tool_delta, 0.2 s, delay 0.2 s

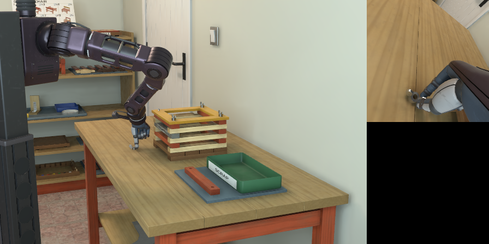R -184 526 1878, -2 100 -5, 14 5 99, 0, tips 12 28 106, 14 42 105, 5 38 56, -8 34 50, -18 34 46. Base. Camera 544, 0 23 97, 100 1 0

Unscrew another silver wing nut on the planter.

R499500500500500499512t500496499i498513500m500500505r500499504l500500501 B500500500
